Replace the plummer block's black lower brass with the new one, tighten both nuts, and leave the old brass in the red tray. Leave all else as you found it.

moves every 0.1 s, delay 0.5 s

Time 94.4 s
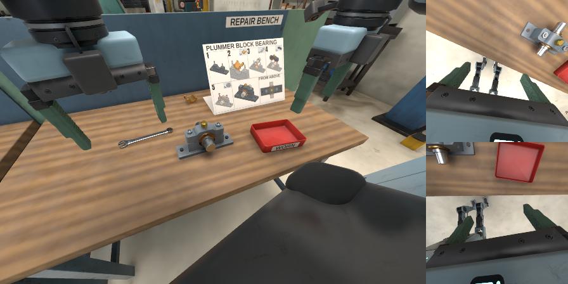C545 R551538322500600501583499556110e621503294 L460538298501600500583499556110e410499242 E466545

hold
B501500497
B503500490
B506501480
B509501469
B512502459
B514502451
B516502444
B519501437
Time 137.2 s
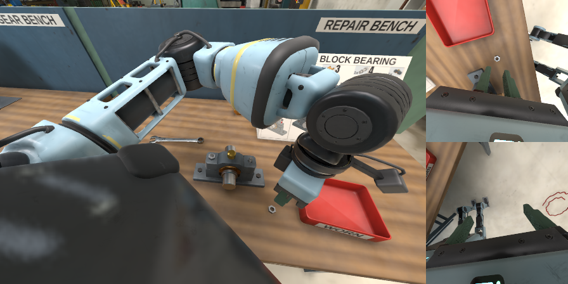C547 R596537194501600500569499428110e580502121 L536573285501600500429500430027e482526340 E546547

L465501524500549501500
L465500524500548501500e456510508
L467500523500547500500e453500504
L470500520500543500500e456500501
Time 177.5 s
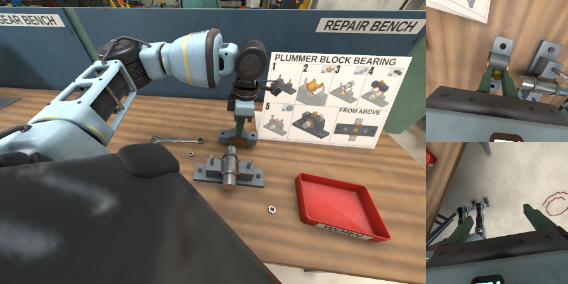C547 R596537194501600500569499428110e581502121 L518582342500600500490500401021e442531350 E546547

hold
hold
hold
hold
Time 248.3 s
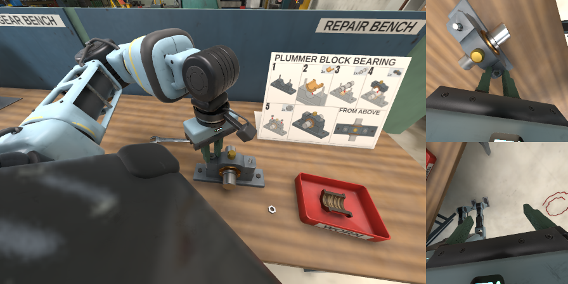C547 R596538194501600500569499428110e581502121 L497575312500600500423500436024e430531349 E546547

L500500500500447500500
L500499500500447500500
L500500500500447500500e498494499
L500500500500448500500
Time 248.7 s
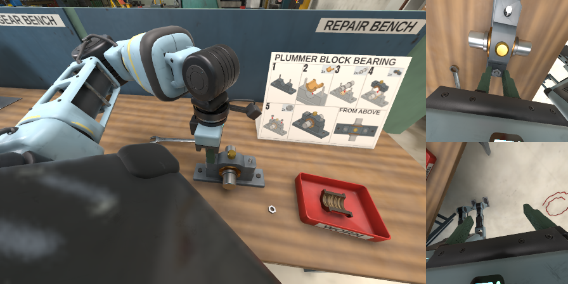C547 R596537194501600500569499428110e581502121 L497575312500600500494500400024e430529349 E546547

L500500500500448500500
L500500500500447500500
L500500500500450500500e498495499
L500500500500469500500
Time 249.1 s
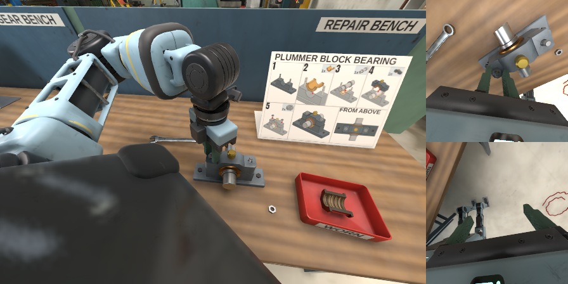C547 R596537194501600500569499428110e580502121 L497575311500600500568500426024e430527348 E546547

L500500500500490500500
hold
L500500500500500500488
hold
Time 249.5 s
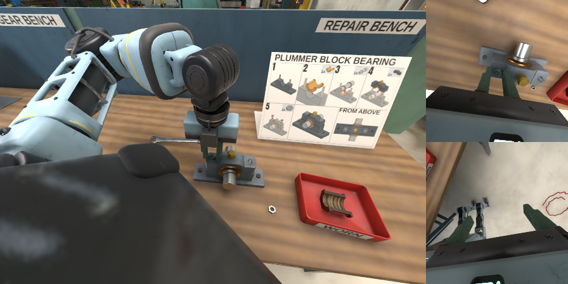C547 R596537194501600500569499428110e581502121 L497575311500600500600500497024e429526348 E546547

hold
hold
hold
L500500500500500500494
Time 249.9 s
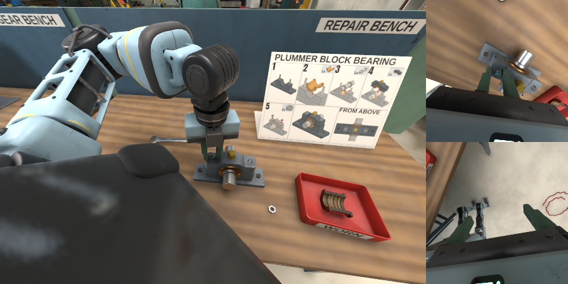C547 R596537194501600500569499428110e580502121 L497575311500600500599500515024e429524348 E546547

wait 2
L500500500500523500500
L500500500500545500500
L500500500500552500500e500503501
L500500500500552500500
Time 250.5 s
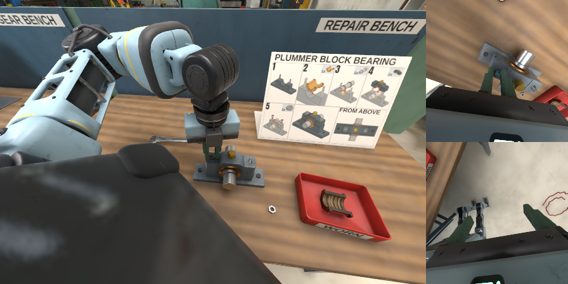C547 R596537194501600500569499428110e580502121 L497575311500600500599500515016e429524348 E546547

L500500500500553500500
L500500500500553500500e500504501
L501500500500553500500
L501500499500553500500e502503501
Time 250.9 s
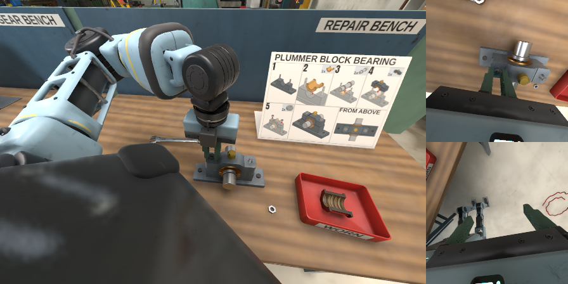C547 R596537194501600500569499428110e581502121 L497575311500600500596500472016e429526348 E546547

L501500499500553500500
L501500499500553500500e500502501
L501500499499553500500
L501500499499553500500
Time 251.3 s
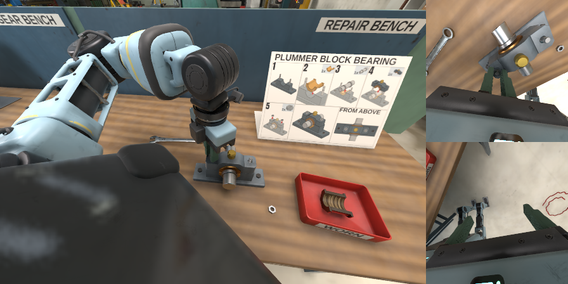C547 R596537194501600500569499428110e580502121 L496575311500600500546500411016e430527348 E546547

L501500499500553500500e501502501
L501500499500553499500
L501500499499553499500
L501500498499553500500
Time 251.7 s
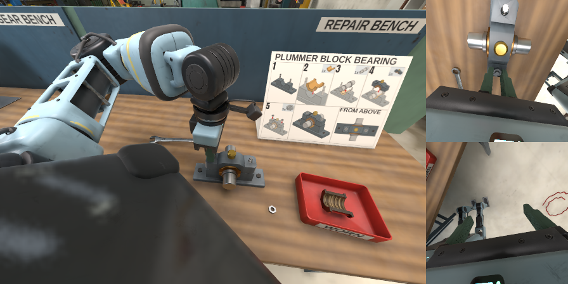C547 R596537194501600500569499428110e580502121 L496575312500600500468500405016e430528348 E546547

L501500498500553500500e501502501
L500500498500553500500
L500500498499553500500
L500500498499553500500
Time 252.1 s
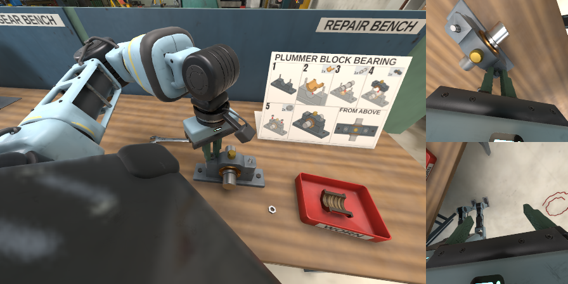C547 R596537194501600500569499428110e580502121 L496575312500600500410500457016e430530349 E546547

L500500498499553500500e502502500
L500500498500553500500
L500500498500553500500
L500500499499553500500
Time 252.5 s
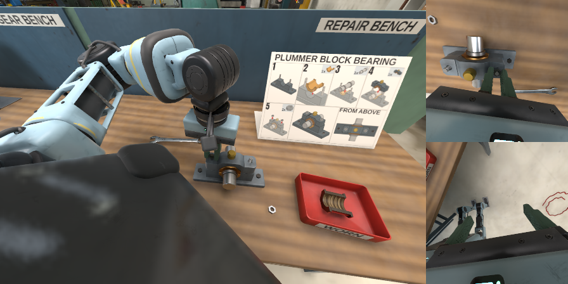C547 R596537194501600500569499428110e580502121 L497575312500600501407500536016e431532349 E546547

L500500499499553500500e500502500
L500500499500549500510
L500500499500530500508
hold
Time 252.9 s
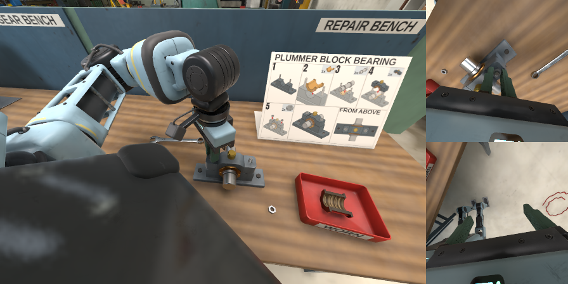C547 R596537194501600500569499428110e581502121 L497575312500600501461499592016e431534349 E546547

L500500500500502500500
L500500500500497500500
L500500500500477500500
L500500500500457500500
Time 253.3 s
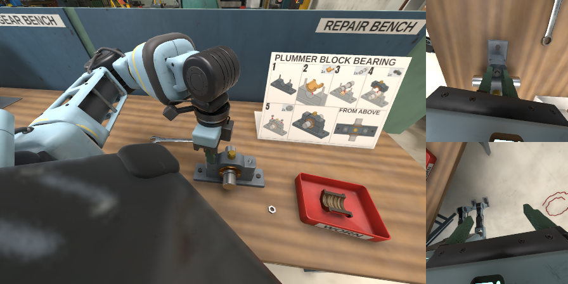C547 R596537194501600500569499428110e581502121 L497575312500600500533500594026e432536350 E546547

L500500500500449500500e497494500
L500500500500447500500
L500500500500447500500
L500500500500447500500
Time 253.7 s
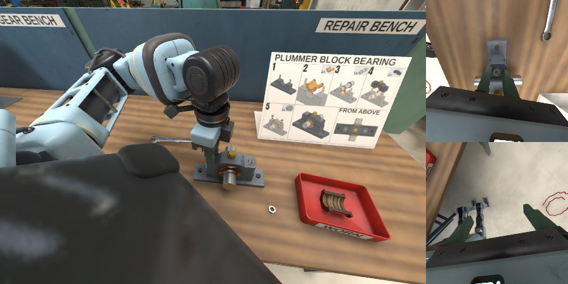C547 R596537194501600500569499428110e581502121 L497575311500600500531500595024e432536350 E546547

L500500500500447500500e498494500
L500500500500447500500
L500500500500447500500
L500500500500447500500e498495499
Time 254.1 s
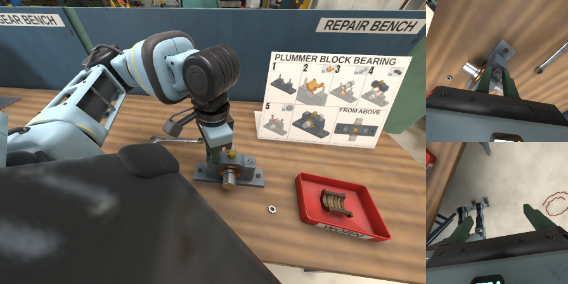C547 R596537194501600500569499428110e581502121 L497575311500600500455500590024e432534349 E546547

L500500500500448500500
L500499500500448500500
L500500500500447500500
L500500500500447500500e498493499
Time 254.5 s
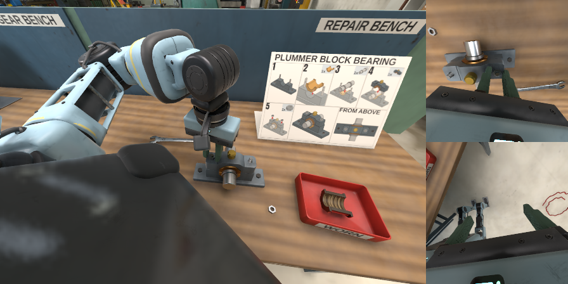C547 R596537194501600500569499428110e581502121 L497575311500600500404500530024e431532349 E546547

L500500500500447500500
L500500500500447500500
L500500500500447501500
L500500500499447500500e500495498
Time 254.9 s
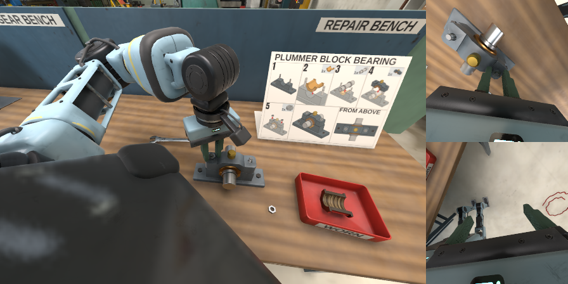C547 R596537194501600500569499428110e580502121 L497575311500600500412500452024e431531349 E546547

L500500500500447500500
L499500500500447500500
L500500500500447500500
L500500500500447500500e498494499
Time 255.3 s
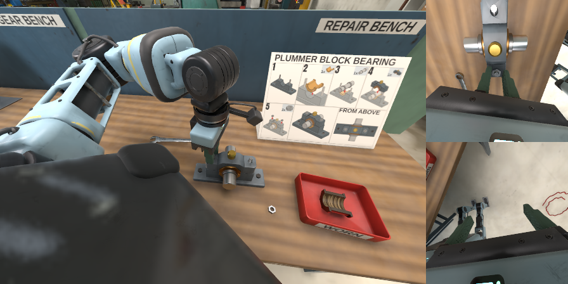C547 R596537194501600500569499428110e581502121 L497575311500600500474500403024e430529349 E546547

L500499500500448500500
L500499500500448500497
L500500500500447500500
L500500500500451500500e498495499
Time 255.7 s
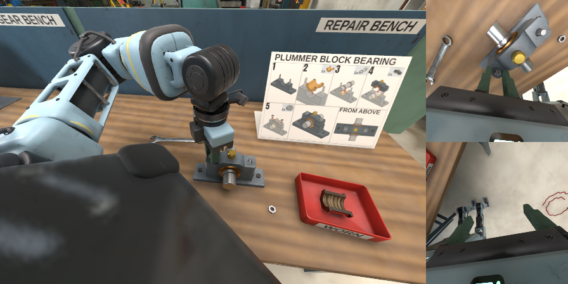C547 R596537194501600500569499428110e580502121 L496575311500600500552500415024e430527348 E546547

L500500500500469500500
L500500500
hold
L500500500500500500479
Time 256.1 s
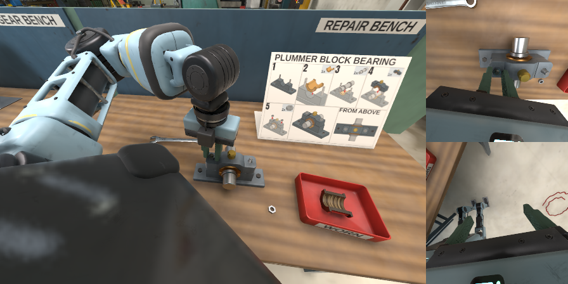C547 R596537194501600500569499428110e581502121 L497575311500600500597500478021e429526348 E546547

L500500500
hold
hold
hold
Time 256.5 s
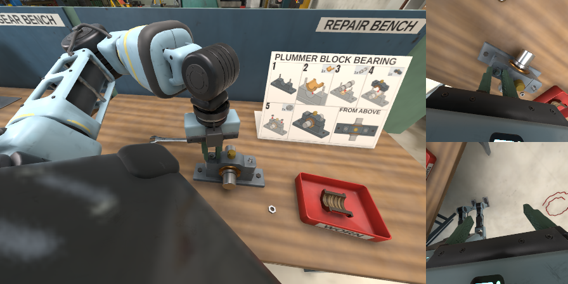C547 R596537194501600500569499428110e580502121 L497575311500600500599500515021e429524348 E546547

hold
L500500500500522500500
L500500500500543500500
L500500500500550500500e500503501
L500500500500551500500
L500500500500551500500
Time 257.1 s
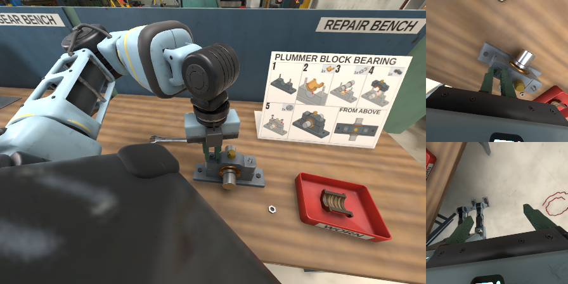C547 R596537194501600500569499428110e580502121 L497575311500600500599500515016e429524348 E546547

L500500500500551500500e500501500
L501500500500551500500
L501500500500551500500
L501500499500551500500
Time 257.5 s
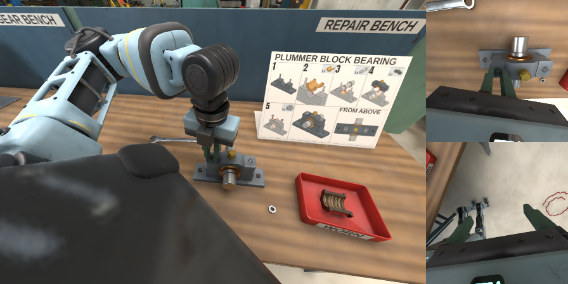C547 R596537194501600500569499428110e580502121 L497575311500600500590500456016e429526348 E546547

L501500499500551500500e502503501
L501500499499551500500
L501500499499551500500
L501500499500552500500e501503501
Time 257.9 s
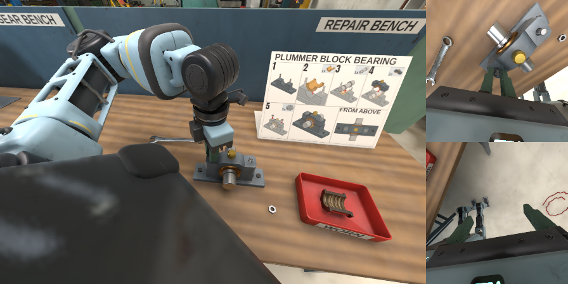C547 R596537194501600500569499428110e581502121 L496575311500600500533500406016e430527348 E546547

L501500499500552500500
L501500498499551500500
L501500498499551500500e500503501
L501500498499551500500
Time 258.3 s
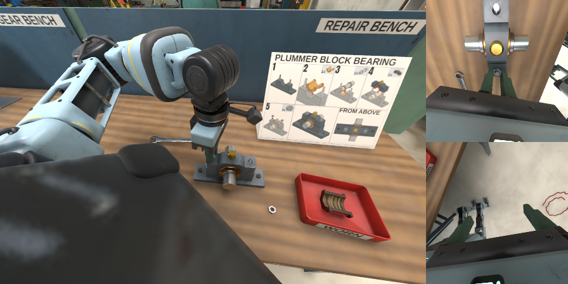C547 R596537194501600500569499428110e581502121 L496575312500600500457500410016e430529349 E546547

L500500498499549500500
L500500498499542500500
L500500498499532500500e501501501
L500500498499525500500
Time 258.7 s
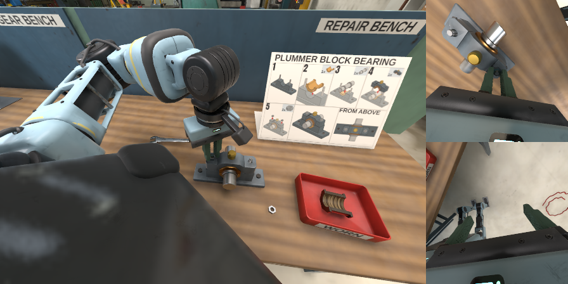C547 R596537194501600500569499428110e581502121 L497575312500600500406500466016e431531349 E546547

L500500498499522500500
L500500498499519500500
L500500498500516500500
L500500499500510500500
